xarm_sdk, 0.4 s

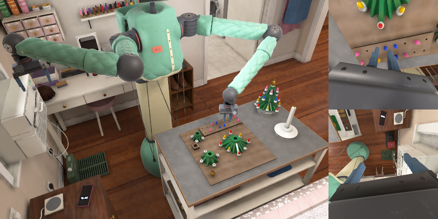R 290 -752 1394, 0 0 -100, 0 -100 0, 110. L 583 209 886, 0 0 -100, -53 -85 0, 24. Base. Camera 1425 -605 1977, -70 31 -65, 47 88 -9
right.set_servo_cartesian([289.7, -751.7, 1393.5, -179.9, 0.1, 0.0])
right.set_gripper_position(850)
left.set_servo_cartesian([583.5, 208.7, 885.5, 179.9, -0.3, -32.3])
left.set_gripper_position(184)
base.move(0.0, 0.0, 0.0)

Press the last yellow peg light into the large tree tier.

right.set_servo_cartesian([289.2, -750.4, 1394.2, -180.0, 0.1, 0.0])
left.set_servo_cartesian([531.0, 246.3, 868.1, 179.7, -0.3, -24.4])
base.move(-0.1, 0.0, 0.0)
